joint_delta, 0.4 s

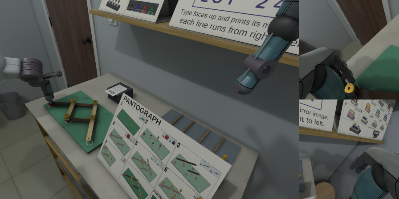R joints 149 38 -81 117 -92 115 -78, 590 -99 522, 0 -1 -100, 87 -50 0, 119, tips 21 -14 152, 30 130 154, 6 130 155. L joints 112 120 -105 123 43 -78 104, 310 762 66, 0 0 -100, -2 -100 0, 19, tips 21 -37 153, 33 -78 155, 9 -77 155. Torso joints 435. Base. Camera 334 -136 609, 48 66 -58, 83 -56 6

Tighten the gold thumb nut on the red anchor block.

Rt500500500 L464557510495506726244483t501492498i500504499m500504498 B500500500
